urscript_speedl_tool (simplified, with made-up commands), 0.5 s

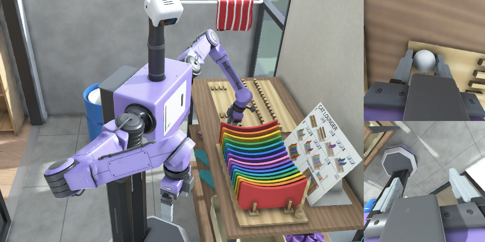R 11 825 734, 0 100 0, -41 0 -91, 94. L 300 1218 1629, -25 97 -3, -12 0 99, 44. Base. Camera 1244, 2 59 81, 100 -4 0

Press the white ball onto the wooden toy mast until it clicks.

right: speedl(in_tool([0.000, 0.000, 0.000, 0.00, 0.00, 0.00]), a=5)
right: rq_move(0)
left: speedl(in_tool([0.016, -0.001, -0.060, 0.00, 0.00, 0.00]), a=5)
left: rq_move(168)
set_base([0.000, 0.000, 0.000])
